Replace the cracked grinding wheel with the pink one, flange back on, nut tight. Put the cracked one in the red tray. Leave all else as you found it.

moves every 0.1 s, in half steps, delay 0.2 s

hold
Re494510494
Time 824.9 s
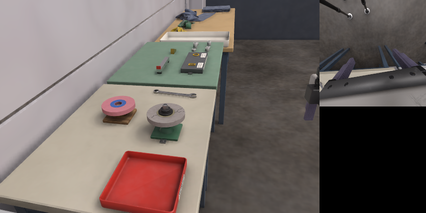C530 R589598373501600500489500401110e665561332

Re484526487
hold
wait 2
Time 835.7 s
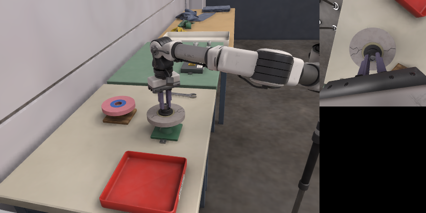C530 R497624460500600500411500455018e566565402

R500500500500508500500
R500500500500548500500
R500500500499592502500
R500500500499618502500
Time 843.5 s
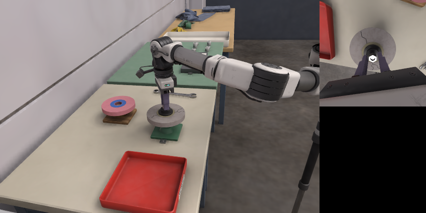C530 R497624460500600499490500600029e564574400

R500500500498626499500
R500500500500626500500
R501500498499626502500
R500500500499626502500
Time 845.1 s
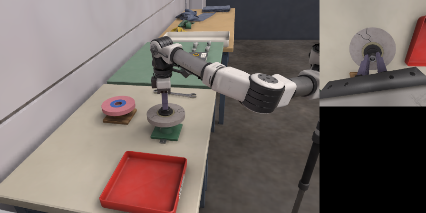C530 R497624460500600500495500400018e562582400

R501500498500452500500
R501500498500406500500
R500500500500380500500
R500500500503374499500
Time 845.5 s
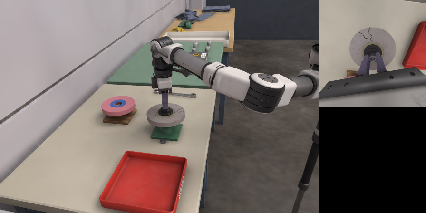C530 R497624460500600500515500401018e562582400

R500500500503372499500
R501500498503374499500
R501500498502374501500
R500500500502374501500
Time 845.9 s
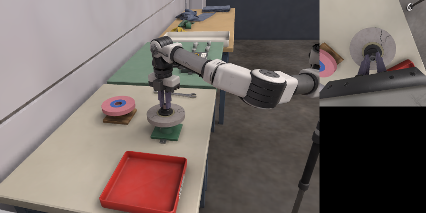C530 R497624460500600500586500448018e562579400

R500500500503374499500
R500500500503374499500
R500500500502374501500
R500500500502374501500
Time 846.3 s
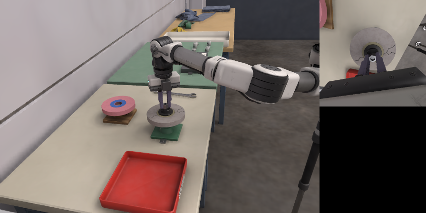C530 R497623460500600500595500532018e563575400

R500500500502374501500
R500500500502374501500
R500500500502376501500
R500500500503376499500
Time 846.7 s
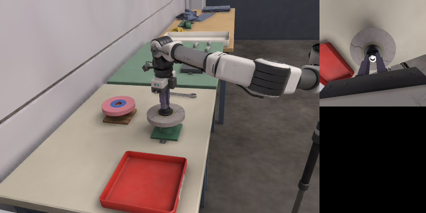C530 R497623460500600499526501597018e565570401

R500500500503374499500e506486502
R500500500503374499500e501500498
R500500500502374501500
R500500500502374501500e501502498
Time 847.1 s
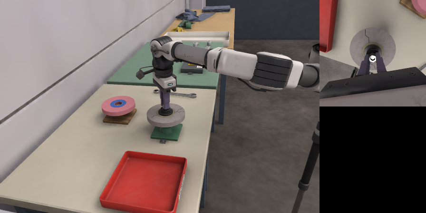C530 R497623460500600499443500582018e565567402

R500500500503374499500e499506497
R500500500503374499500
R500500500502374501500
R500500500502382501500
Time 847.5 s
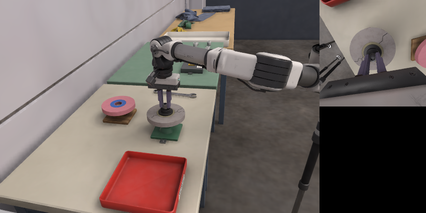C530 R497623460500600499402500520018e565567402

R500500500502424501500
R500500500502468501500
hold
hold
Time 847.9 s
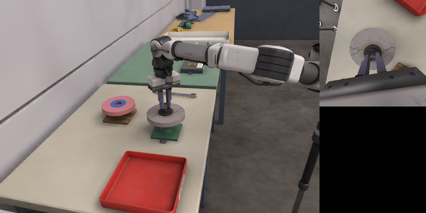C530 R497623460500600499411500455018e566563403

R500500500502500501511
hold
hold
hold
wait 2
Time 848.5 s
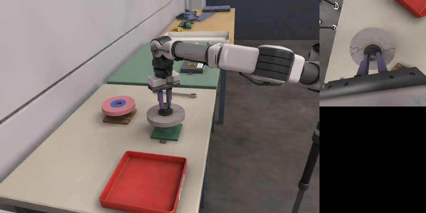C530 R497623460500600500411500454028e566563403

R500500500500508500500
R500500500497548501500
R500500500497594501500
R500500500500620500500e491532492
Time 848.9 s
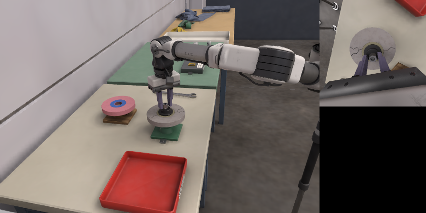C530 R497623460500600500409500458029e567563402

R500500500500624500500
R500502500499626502500
R500500500497626501500
R500500500497626501500
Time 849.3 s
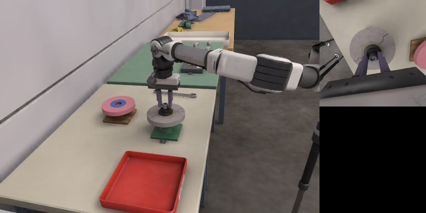C530 R497623460500600500407500537029e565568401

R500500500498626499500
R500500500500626500500
R500500500499626502500
R500502500499626502500
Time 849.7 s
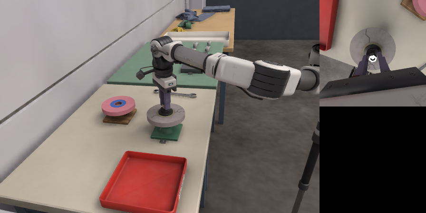C530 R497623460500600500480500598029e564573400

R500500500497626501500
R500500500498624499500
R500500500500624500500
R500500500499626502500
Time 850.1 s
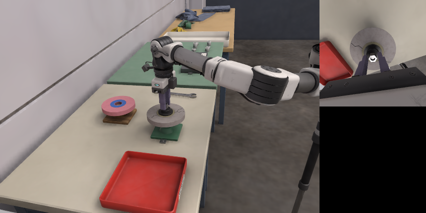C530 R497623460500600500562500579029e563577400

R501500498497626501500
R500500500497626501500
R500500500498626499500
R500502500500626500500
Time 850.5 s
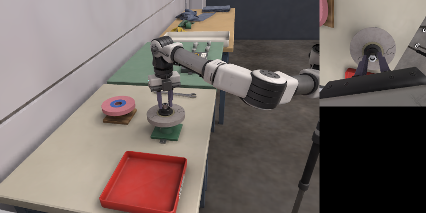C530 R497623460500600500600500503029e562580400

R500500500500626500500
R500500500499626502500
R500500500497624501500e502490501
R500500500497624501500
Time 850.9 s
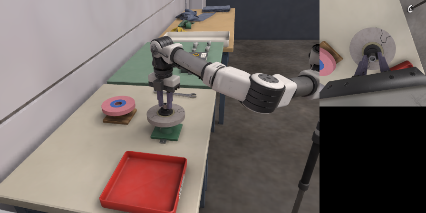C530 R497623460500600500574500433029e562582399

R498498499497618501471
R500500500500578500500
R500500500500532500500
hold
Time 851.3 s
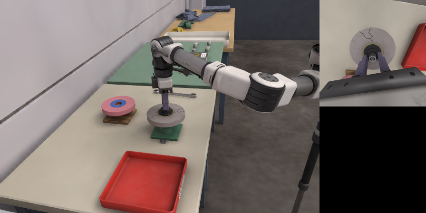C530 R497623460500600500498500400029e562582400

R500500500
hold
R500500500500492500500
R500500500500452500500
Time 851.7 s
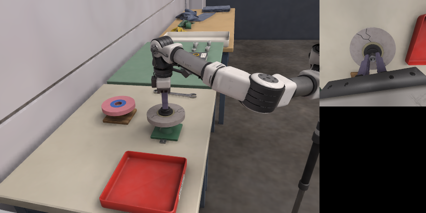C530 R497623460500600500495500400018e562582400

R500500500500406500500
R501500498501380498500
R501500498503376499500
R501500498503374499500
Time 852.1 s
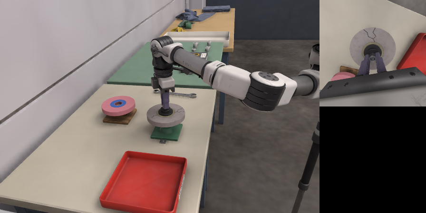C530 R497623460500600499537500407018e562581400

R500500500503374499500
R500500500503374499500
R500500500503374499500
R501500498503374499500
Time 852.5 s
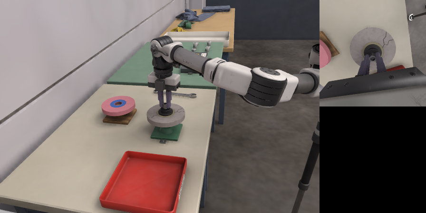C530 R497623460500600499595500468018e563577400

R501500498502374501500
R501500498502376501500
R501500498502376501500
R500500500502374501500
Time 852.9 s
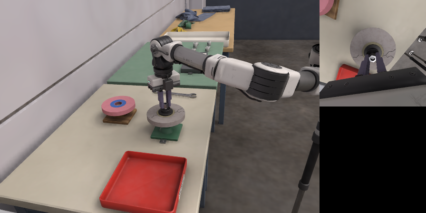C530 R497623460500600499585500552018e564574400

R500500500503374499500
R500500500503374499500
R500500500503374499500
R500500500502374501500e503494499
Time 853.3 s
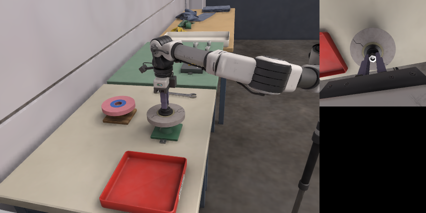C530 R497623460500600500504500600018e565568401

R500500500502374501500
R500500500503374499500e503496499
R500500500503374499500e499506497
R500500500503376499500
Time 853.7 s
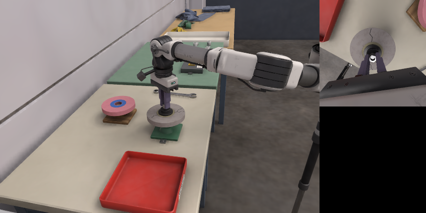C530 R497623460500600499426500567018e566566402

R500500500503376499500e503494499
R500500500502374501500
R500500500502382501500
R500500500502422501500
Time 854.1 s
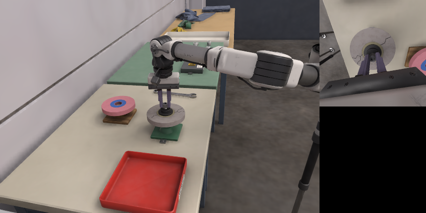C530 R497623460500600499401500487018e566565402

hold
R500500500502494501500
hold
hold
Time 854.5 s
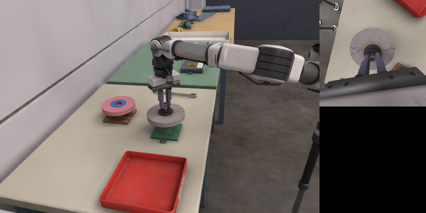C530 R497623460500600499411500454018e566563403

R500500500502500501511
hold
hold
hold
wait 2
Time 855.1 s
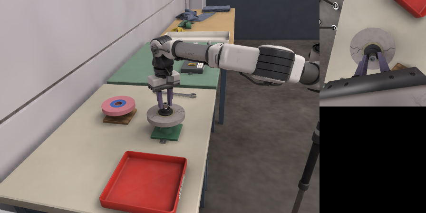C530 R497623460500600500411500454029e567563402

R500500500500526500500
R500500500498572499500
R500502500497610501500
R500502500497624501500
R500500500499626502500
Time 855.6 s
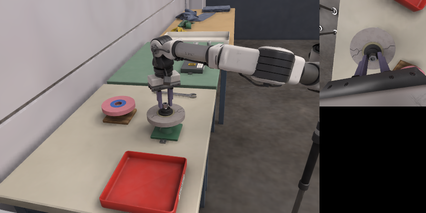C530 R497623460500600500404500474029e566564402

R500498500500626500500
R500500500498626499500
R500500500497624501500
R500502500499624502500
